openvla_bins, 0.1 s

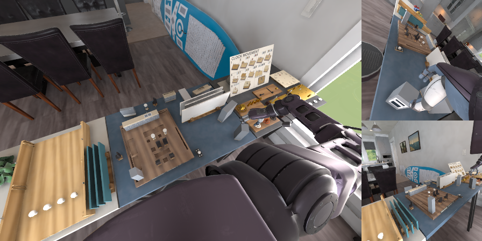R 376 17 664, 1 53 85, -98 -18 12, 54, tips 12 6 104, 20 73 105, 5 72 105, -8 34 55, -18 33 50. Base. Head -25 58. Camera 748, 0 -53 -85

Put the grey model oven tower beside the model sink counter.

128 135 139 128 128 128 168 128 128 128 128 128 128 128 128 128 128 128 128 128 128 128 128 128 128 128 128
